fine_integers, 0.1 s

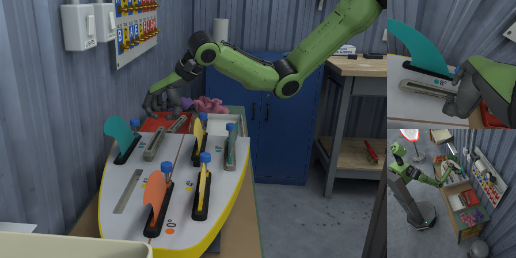R 596 -385 170, 7 8 -99, 61 -79 -2, 11, tips 18 28 106, 18 65 108, 6 44 72, -10 40 64. Base. Camera 967 400 485, -48 -80 -36, -86 51 1
59636,-38501,17045,-29218,-9957,-1360,1132,1772,2822,10632,1789,6543,10782,647,4365,7177,-989,4008,6386,0,0,0

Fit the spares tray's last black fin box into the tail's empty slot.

57499,-38789,17820,-29681,-6057,-2759,1139,1771,2845,10635,1792,6479,10788,647,4338,7346,-991,4031,6518,-1,0,0
